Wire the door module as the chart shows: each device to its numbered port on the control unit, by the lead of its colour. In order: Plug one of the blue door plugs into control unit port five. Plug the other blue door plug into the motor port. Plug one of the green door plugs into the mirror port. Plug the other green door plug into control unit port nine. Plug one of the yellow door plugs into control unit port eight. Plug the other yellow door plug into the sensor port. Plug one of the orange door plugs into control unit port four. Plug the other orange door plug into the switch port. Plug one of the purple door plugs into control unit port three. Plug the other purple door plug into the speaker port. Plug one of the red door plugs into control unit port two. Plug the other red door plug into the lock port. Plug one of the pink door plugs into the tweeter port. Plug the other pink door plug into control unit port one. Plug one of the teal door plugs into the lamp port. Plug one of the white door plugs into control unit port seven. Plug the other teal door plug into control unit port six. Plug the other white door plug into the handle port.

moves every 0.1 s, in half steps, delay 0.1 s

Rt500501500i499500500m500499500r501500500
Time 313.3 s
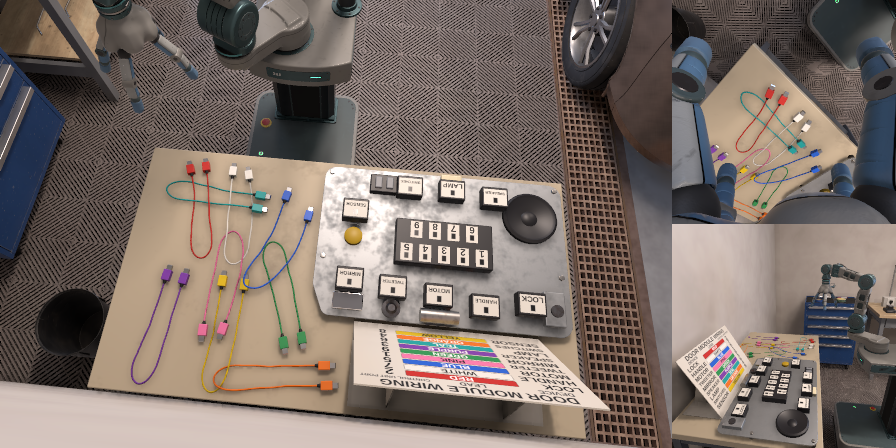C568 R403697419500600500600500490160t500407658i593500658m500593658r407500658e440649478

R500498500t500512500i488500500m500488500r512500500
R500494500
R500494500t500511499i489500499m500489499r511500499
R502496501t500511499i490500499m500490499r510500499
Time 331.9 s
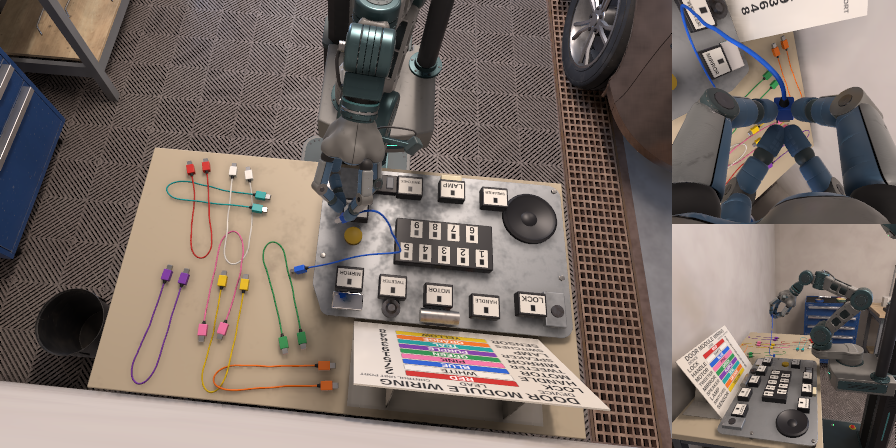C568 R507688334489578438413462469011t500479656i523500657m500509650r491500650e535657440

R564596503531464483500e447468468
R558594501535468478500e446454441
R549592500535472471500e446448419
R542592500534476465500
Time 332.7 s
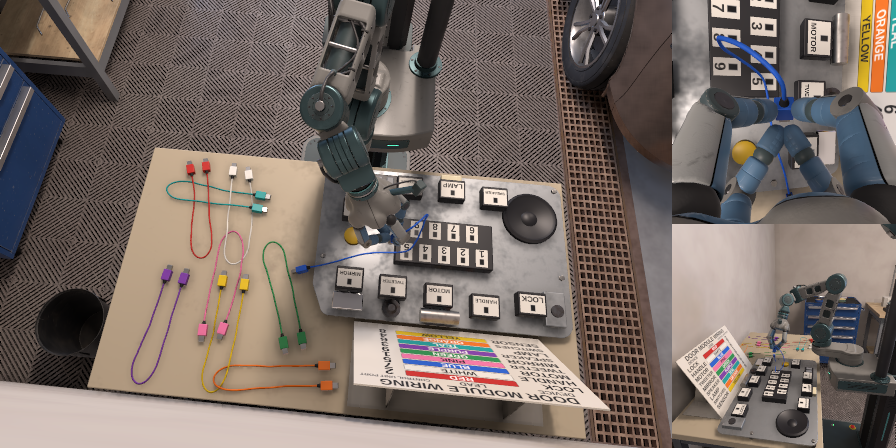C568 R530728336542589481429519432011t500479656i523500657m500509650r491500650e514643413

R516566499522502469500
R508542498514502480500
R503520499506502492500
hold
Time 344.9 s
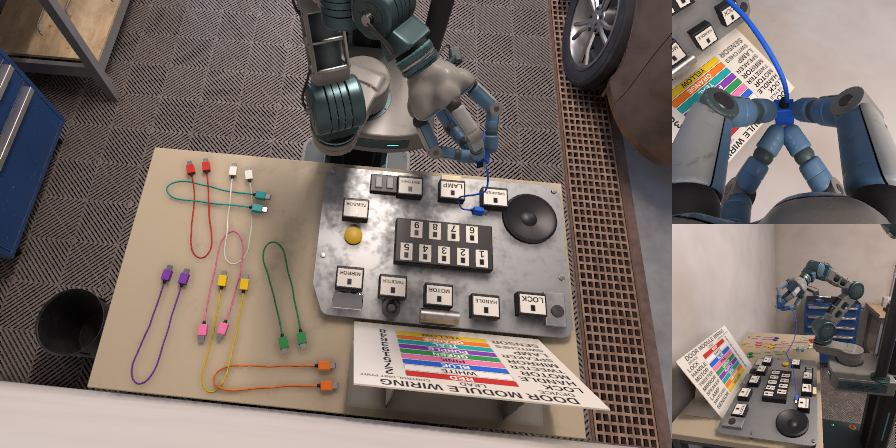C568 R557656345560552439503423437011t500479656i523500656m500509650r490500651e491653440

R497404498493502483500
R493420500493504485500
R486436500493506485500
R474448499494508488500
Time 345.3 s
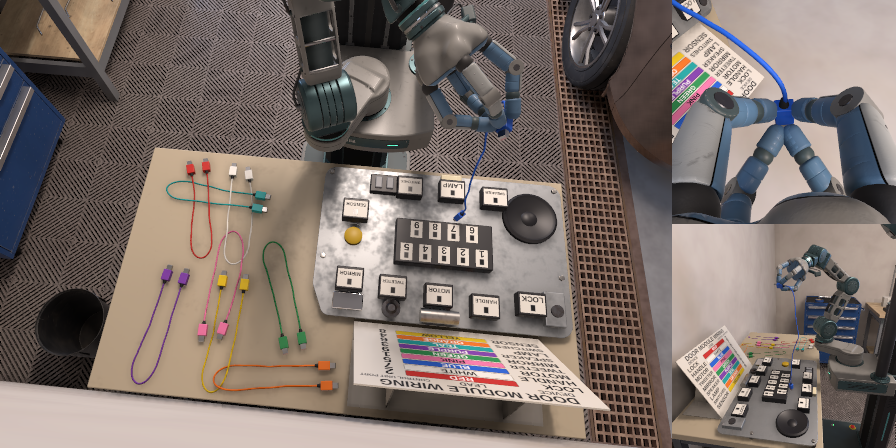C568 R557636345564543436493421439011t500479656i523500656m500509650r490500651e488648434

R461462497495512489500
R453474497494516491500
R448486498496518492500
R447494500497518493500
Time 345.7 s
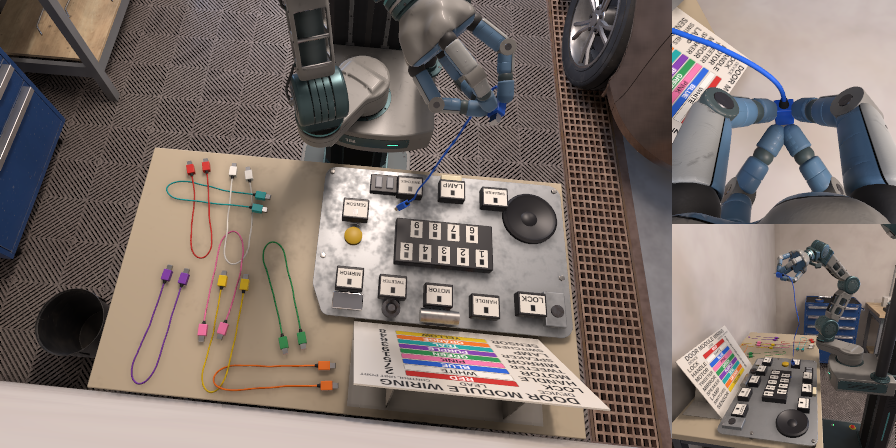C568 R550627345561536430482419444011t500479656i523500656m500509650r490500651e486648437

R445500499499520494500
R446500497499522497500
R446502497499522497500
R445502499501522496500
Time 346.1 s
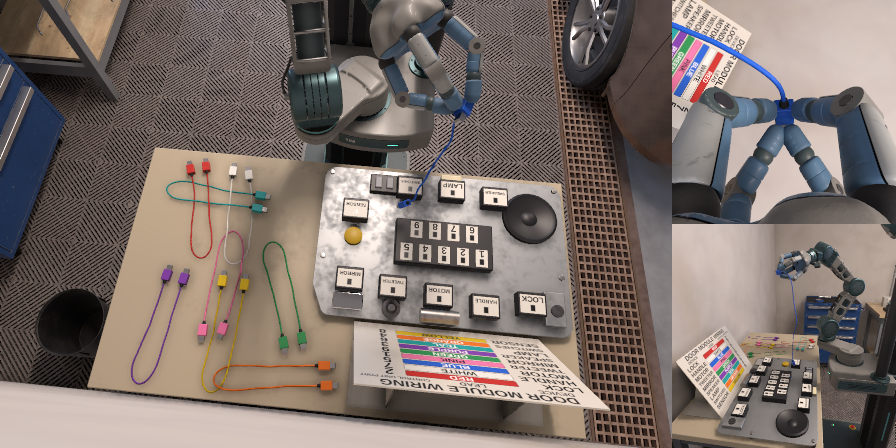C568 R538626344552532421472419448011t500479656i523500656m500509650r490500651e486650444

R445502499501522496500
R446500497499524497500
R446502497499524497500
R445500499499524497500
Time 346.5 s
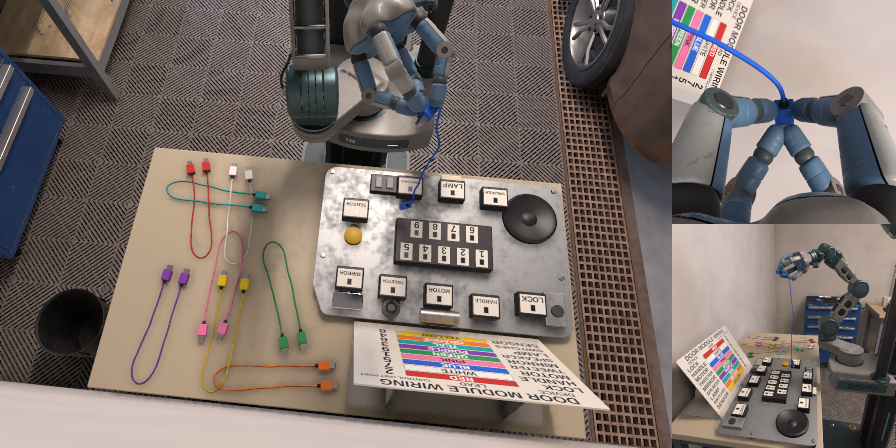C568 R525626344538530413460420455011t500479656i523500656m500509650r490500651e490654451

R445500499501526498500
R448502498501526498500
R449502496499526497500
R445500499499526497500
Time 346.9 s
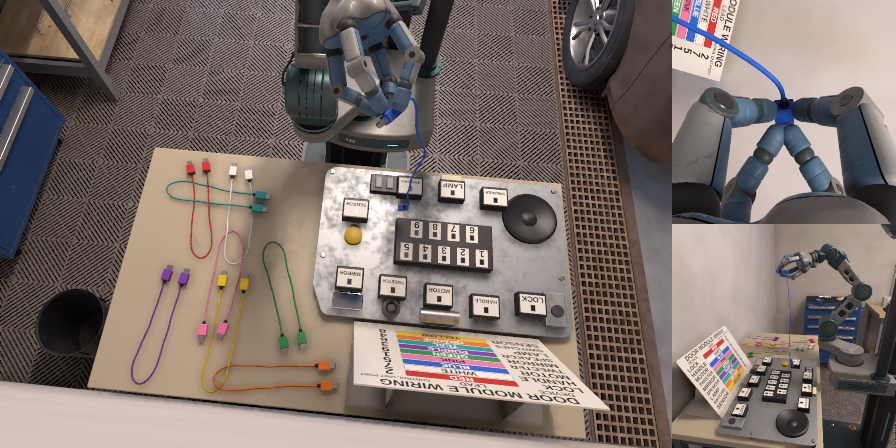C568 R515627343524530408452421462011t500479656i523500656m500509650r490500651e494656453

R446502501501526498500
R447504502501526498500
R449506506501526498500
R449506511499526497500
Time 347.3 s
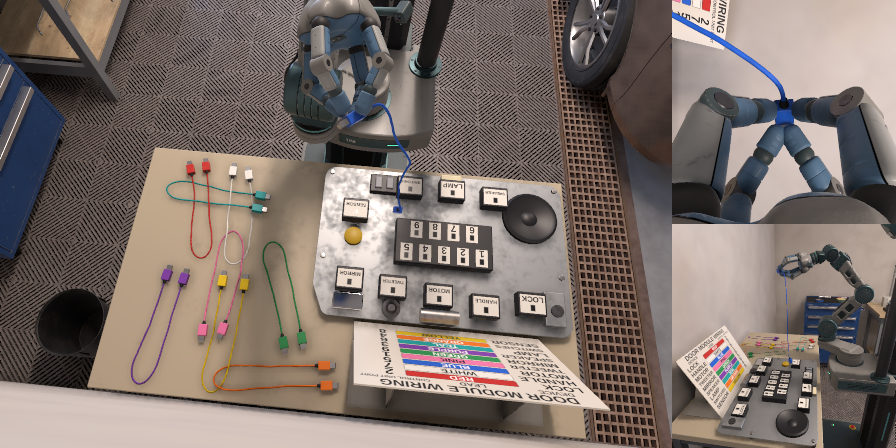C568 R502627343505530405444422472011t500479656i523500656m500509650r490500651e503658454

R449506514499526497500
R450508516501526498500
R450510519501528498500
R449510521499528497500
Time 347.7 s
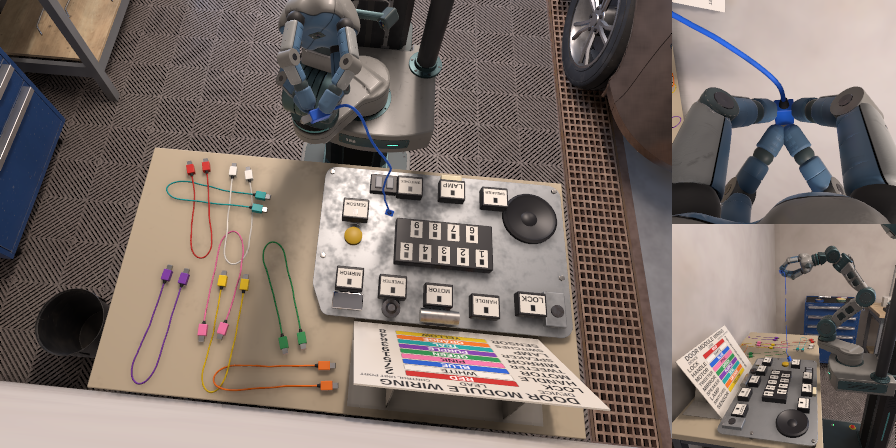C568 R490629347488530405438423484011t500479656i523500656m500509650r490500651e511662455

R450512524499528497500
R449512525501530498500
R447512524501532498500
R447512524501532498500
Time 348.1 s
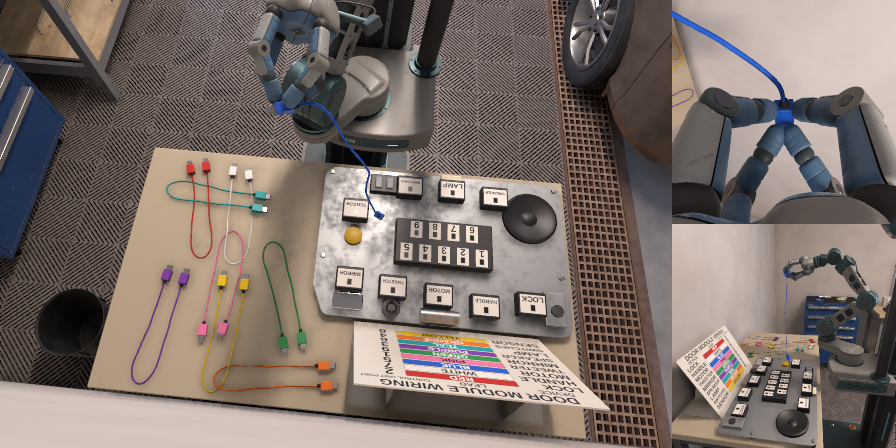C568 R479632352469530410435424497011t500479656i523500656m500509650r490500651e520665453

R443512526501532498500
R446512526501532498500
R465508515501520498500
R487504505501508498500
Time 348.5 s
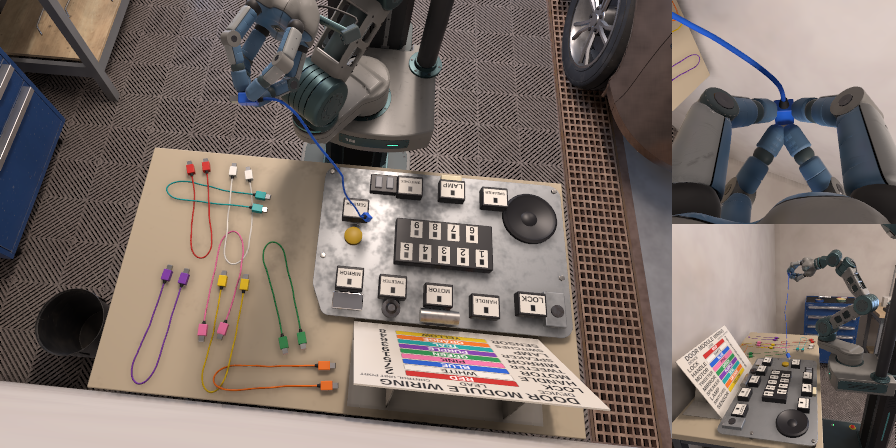C568 R467634357450531419435425512011t500479656i523500656m500509650r490500651e528667448

R496500502
hold
hold
hold
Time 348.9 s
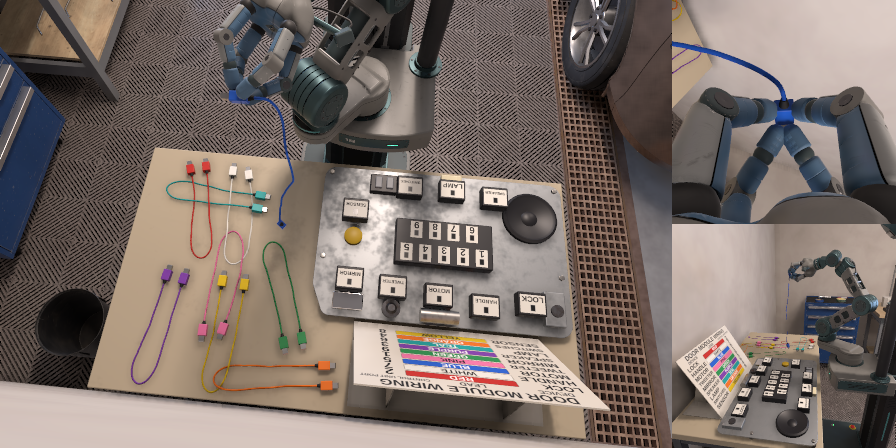C568 R467634358449532420435425512011t500479656i523500656m500509650r490500651e528666447

hold
R496500502500502500500
R475506512499514497500
R450512524501526496500
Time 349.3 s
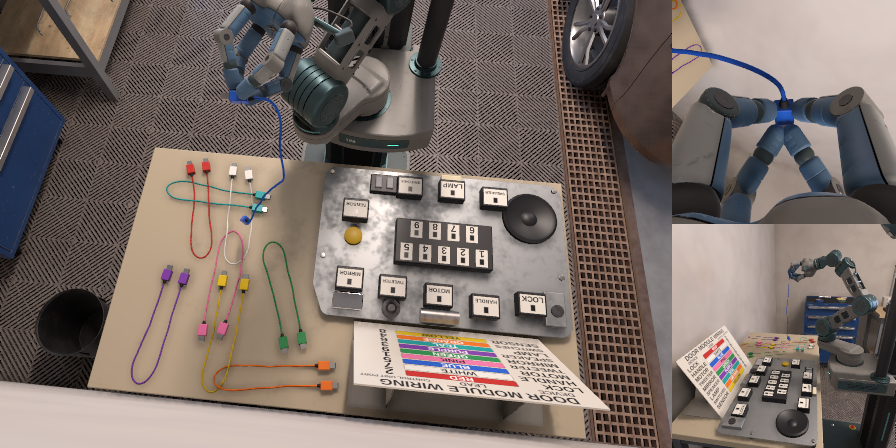C568 R466634358448532420435425512011t500479656i523500656m500509650r490500651e528666447

R437522527503532492500
R442534523506530492500
R480556508504512491500
R520578492502492489500t500515493i472501483
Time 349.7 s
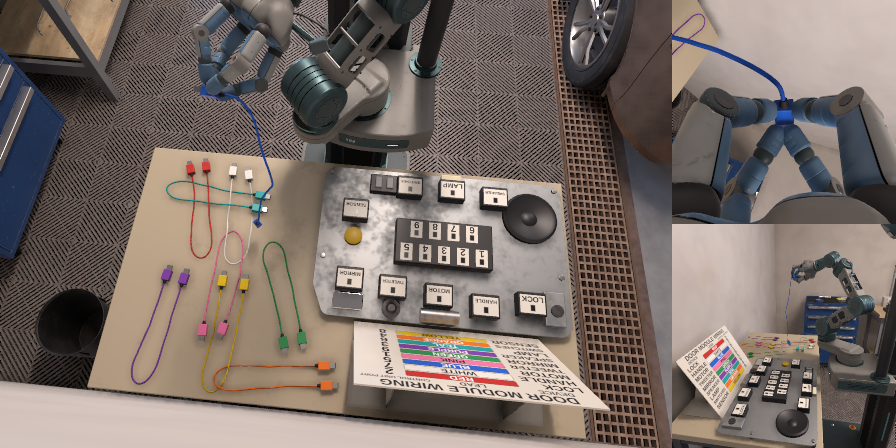C568 R455639363435536433435428524011t500479656i523500656m500509650r490500651e534666440

R546592483505478486500e498538545
R555596477509470484500e479528556
R553594476513462482500e447510570
R548590480516456480500e421490579
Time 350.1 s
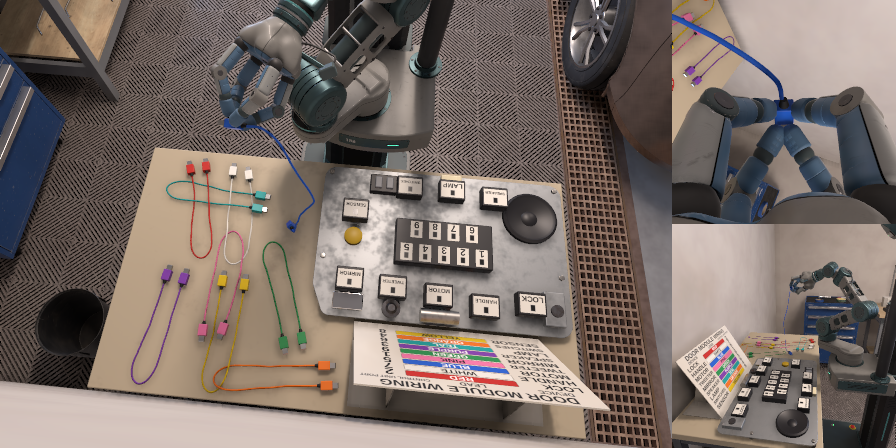C568 R462657360447543427427433513012t500478656i522500656m500509650r490500651e534673447

R546592483518458481500
R546594479519462479500
R548586477525466478500
R540576481530468477500
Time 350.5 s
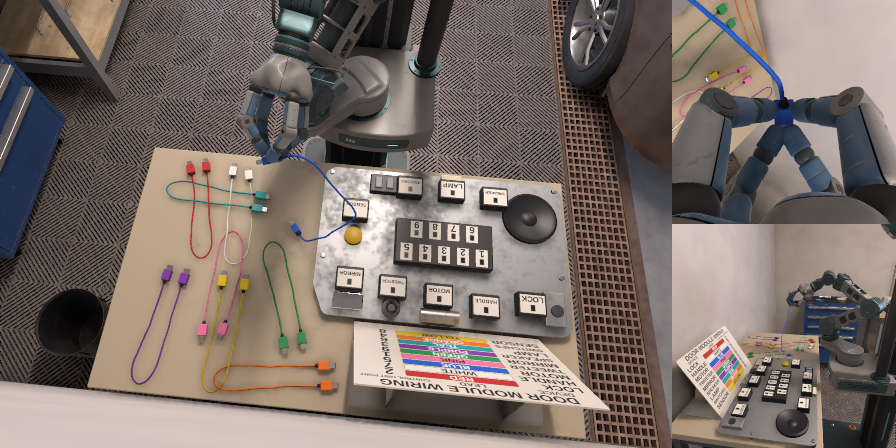C568 R474680354481560422418447479012t500478657i522500656m500509650r490500651e516668461

R540574481531468476500
R546574479530468474500
R558570477528470473500
R566566475527470472500
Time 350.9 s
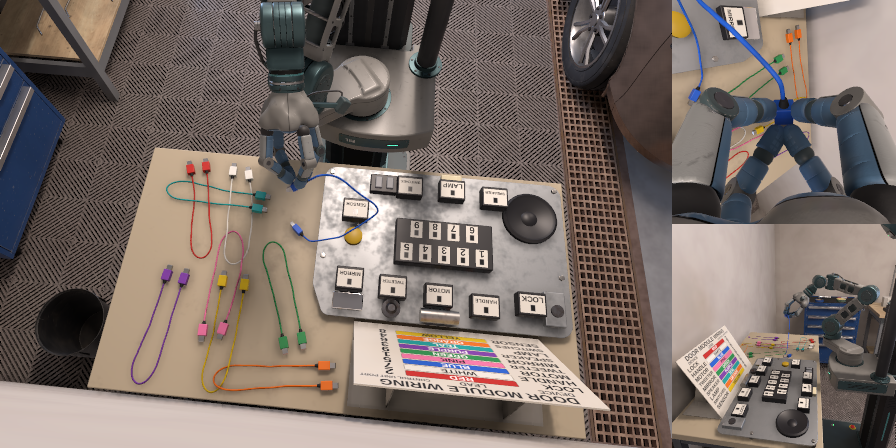C568 R483694351506575434418466454012t500478657i522500656m500509650r490500651e504656457

R574558473523472474500
R580552472520474475500
R584548473519478476500
R584550473519480476500
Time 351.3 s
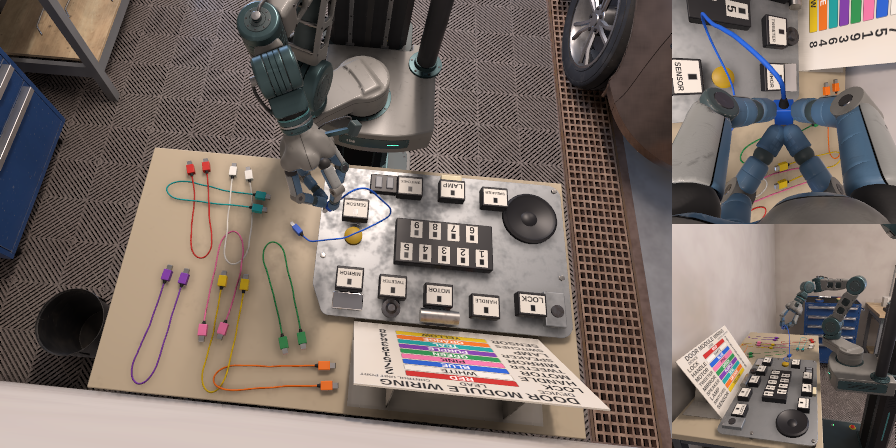C568 R499707346533581452425491434012t500478657i522500656m500509650r490500651e494646443

R587552473519482476500
R587556473521486476500
R585566471527490475500
R580574472530496474500
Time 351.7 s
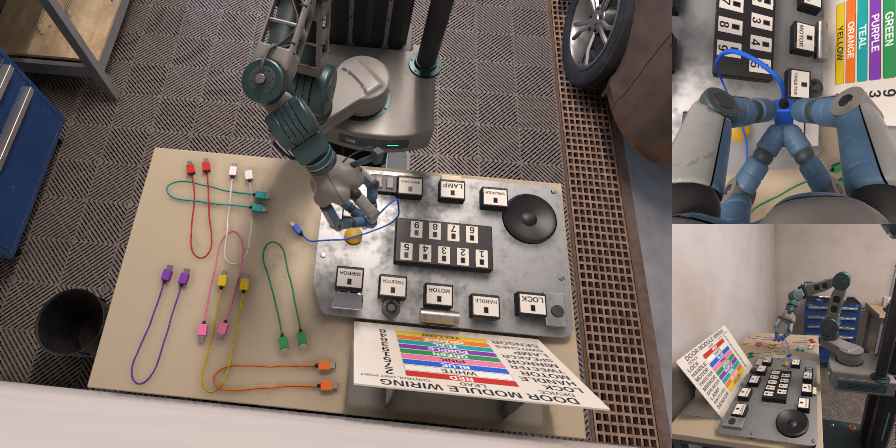C568 R518718341552580470435514425012t500478657i522500656m500509650r490500651e489642423

R565580477532502478500
R545580485531506483500
R526564491525506488500
R513542495516504494500
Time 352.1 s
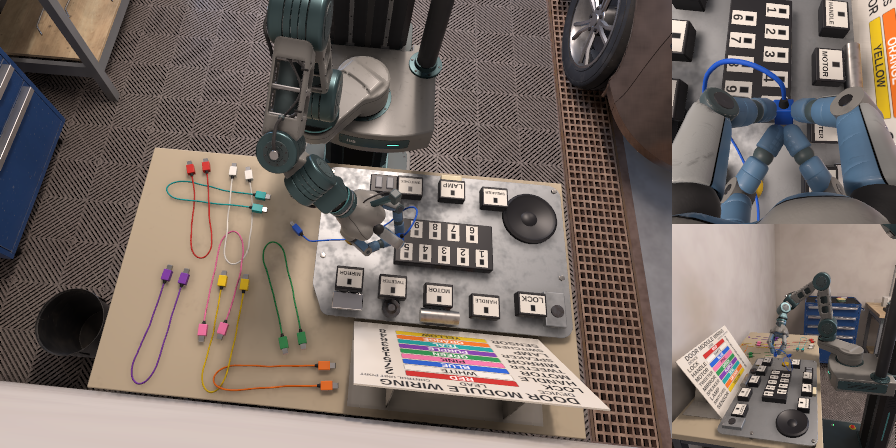C568 R532735336565575488440541431012t500478657i522500656m500509650r490500651e487644396

R505520496508502498500
hold
hold
hold
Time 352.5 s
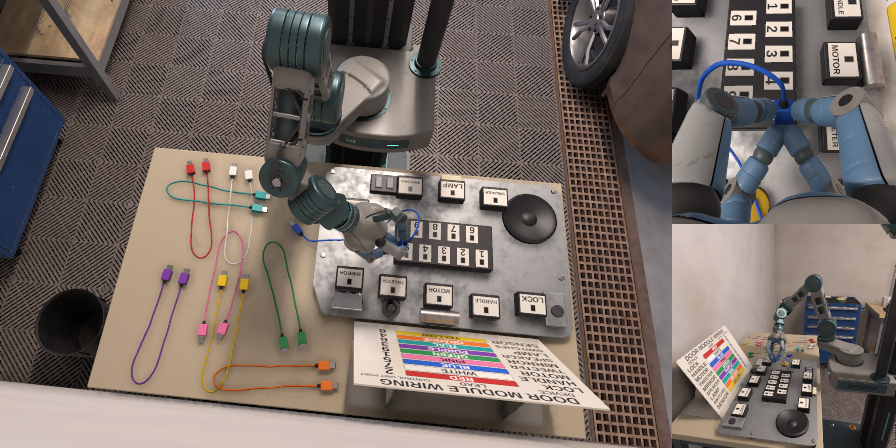C568 R534740336567574494440548436012t500478657i522500656m500509650r490500651e486646388

Rt500516492i474499484
R507500500t500514493i476499486m500491494r509500494
R520500499497500501500t500513494i478499488m500492496r508500496
R530506499496502499500t500512495i479499489m500494497r506500497
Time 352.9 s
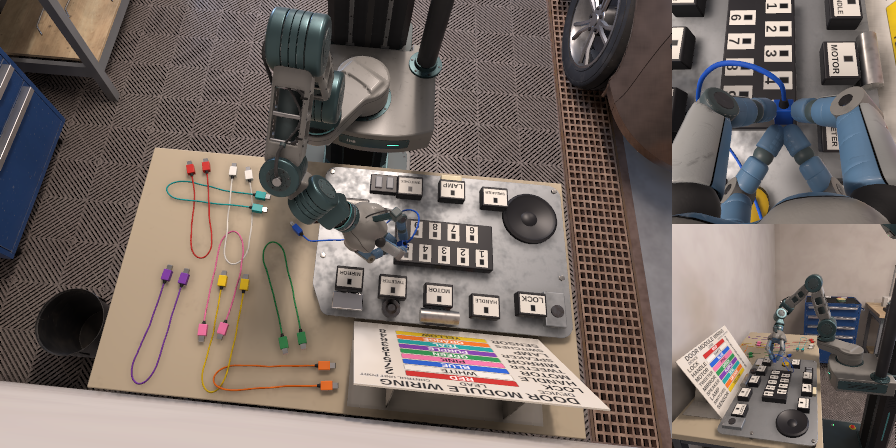C568 R535740336567574493440548436012t500478657i522500656m500509650r490500651e487646388

R533516498496502499500i480499490r505500497
R524524500497502501500t500511495i481499490m500494497
R511528498496502502500i482499491m500495497r505500497
R502526501i482499491
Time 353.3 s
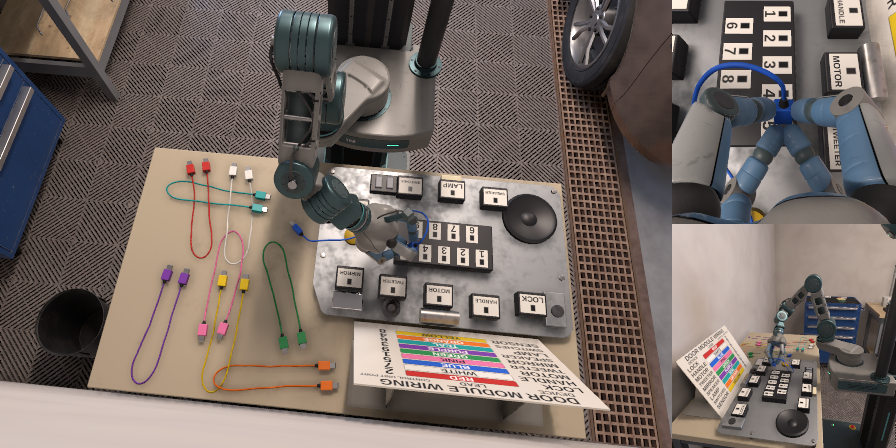C568 R541743335566574491439546435014t500477657i522500656m500510651r490500651e490646387

R499524502i483499491r504500497
R500520500t500511495i483499491m500496497
R500516500i483499491
R500512500i483499491r504500498
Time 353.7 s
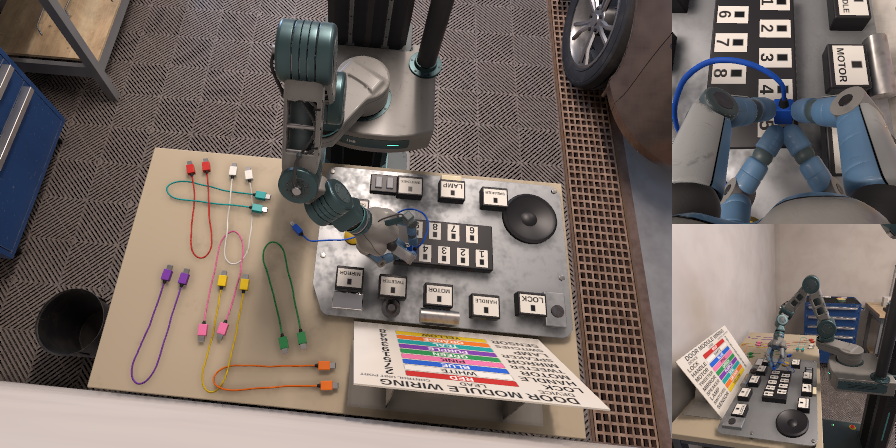C568 R541749335566574489439545435014t500477657i522500656m500510651r489500651e490647383

R500510500i483499491
R500508500i483498491m500496498
R500506500i483498492
R497506501i483498491
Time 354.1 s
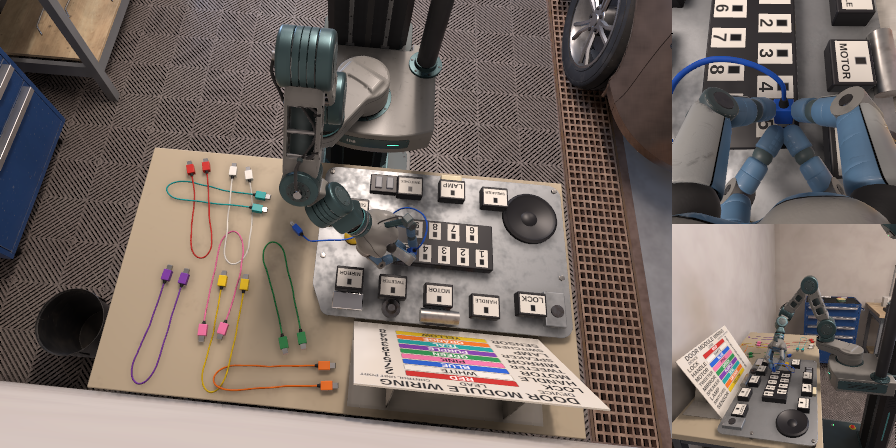C568 R541751335566574489439545435014t500477657i522500656m500510651r489500651e490648382

Ri483498492
Ri483498492
Ri483498492
Ri483498492
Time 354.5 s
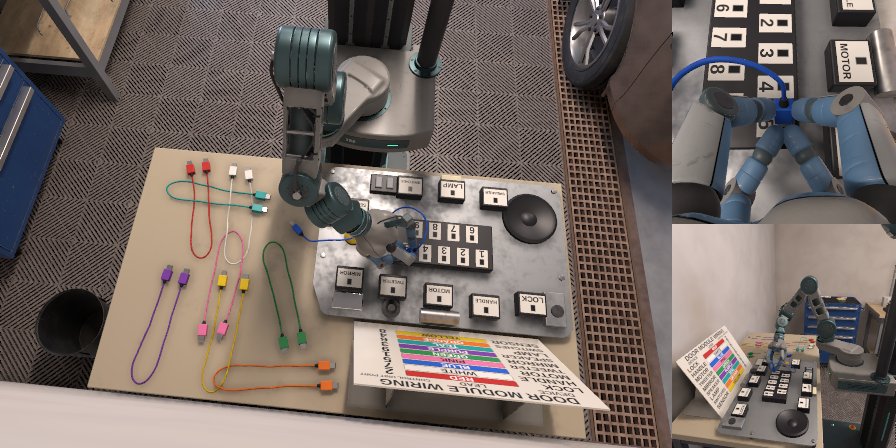C568 R541751335566574489439545435014t500477657i523500656m500510651r489500651e489648381

Ri483498492
Ri483498492
Ri483498492
Ri483498492
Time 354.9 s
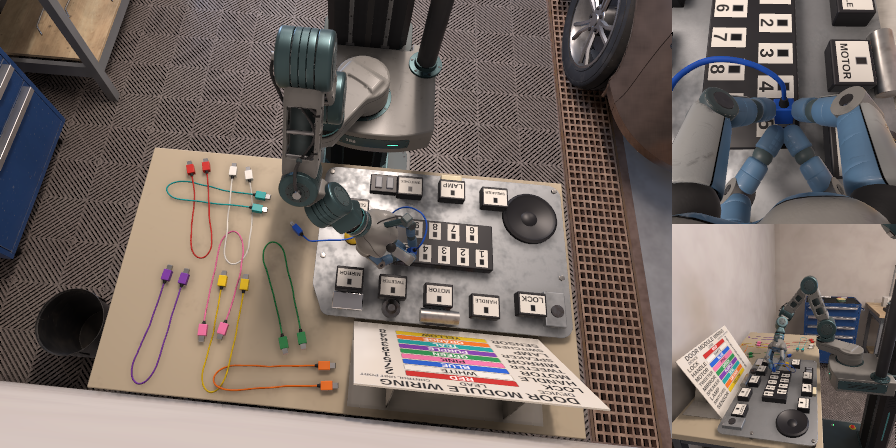C568 R541751335566574489439545435014t500477657i523500656m500510651r489500651e489648381

R498502499502500508500i483498492
R497500501502502518500i483498492
R497500501503502527500i483498492
R494498501504502532500i483498492
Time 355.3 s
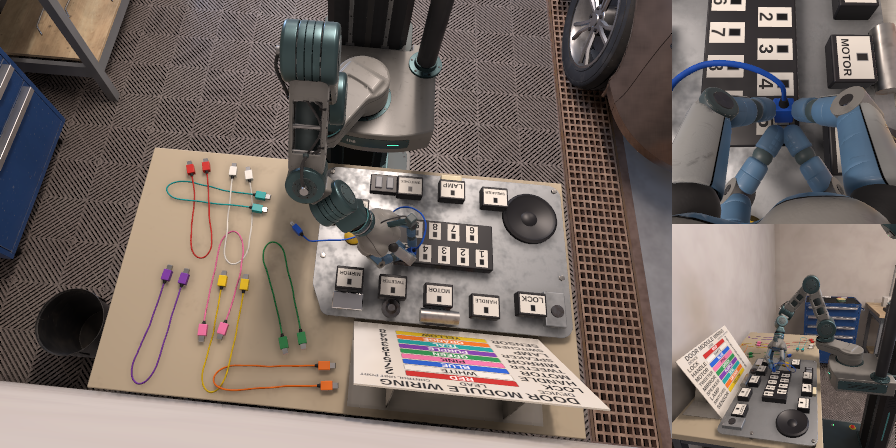C568 R541751335560579490435541435014t500477657i523500656m500510651r489500651e491647384

R493496500507502536500i483498492
R493494500506502541500i483498492
R496494499506502541500i483498492
R497494501505502542500t500513495m500495498r505500498
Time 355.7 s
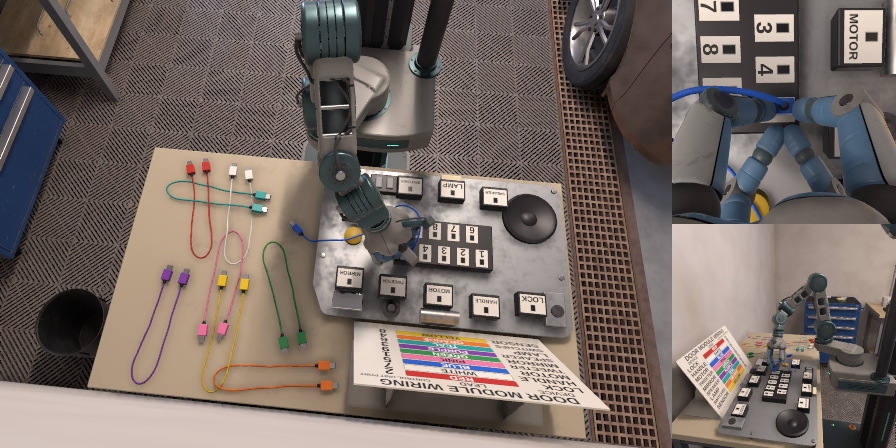C568 R539750335538592493427526437014t500478657i523500656m500510651r489500651e499643391

R498494499506502543500
R501494498505502545500
R506494499505502545500t500513494i481500492m500494497r506500497
R506496499504502547500
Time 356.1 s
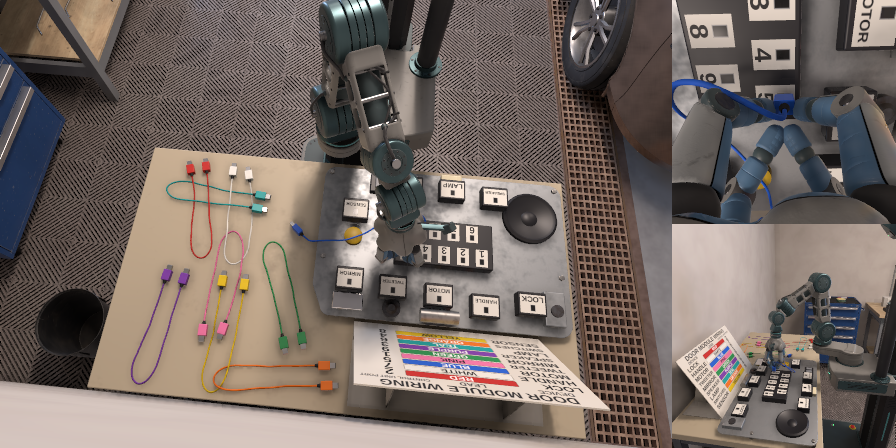C568 R538749335509600497421505439013t500478657i523500656m500510652r489500652e508642392

R506498499503500531500
R503500499500500510500
R496502502499500497500
hold
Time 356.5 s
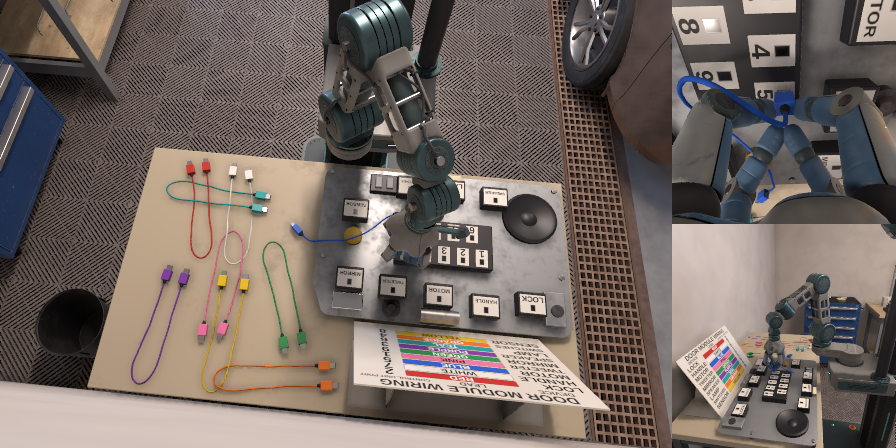C568 R538748335494600498421494439012t500479657i524500657m500510652r489500652e516643390

hold
hold
hold
R497502501498500496500t500515493i476500488m500490495r510500495
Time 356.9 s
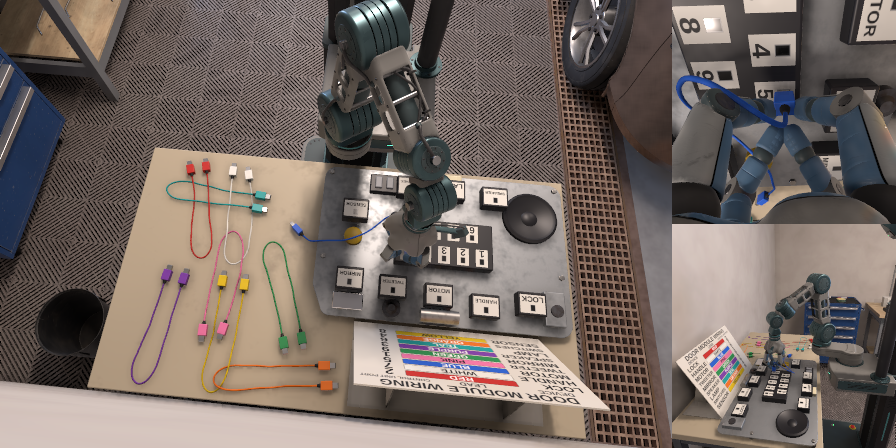C568 R538748335494600498421494439012t500479657i524500657m500510652r489500652e515643390

R494502501497500493500t500522488i466500479m500480487r519500487
R494502501499500494500t500523487i465500478m500479486r521500486
R497504501499500497500t500523487i464500478
R500506500m500480486r520500486
